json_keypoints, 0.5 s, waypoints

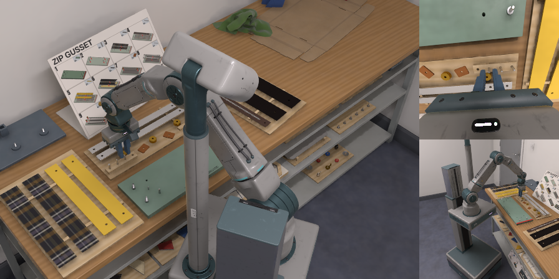R 237 525 57, 1 1 -100, -87 49 0, 15. Base. Camera -816 -141 1379, 65 23 -72, 34 -94 0
{"arm": {"points": [235.8, 523.7, 176.5, 252.4, 516.0, 56.6, 221.4, 533.2, 56.4]}, "base": [0.0, 0.0, 0.000]}

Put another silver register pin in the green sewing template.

{"arm": {"points": [235.8, 523.9, 161.5, 252.3, 516.2, 41.6, 221.3, 533.4, 41.4]}}
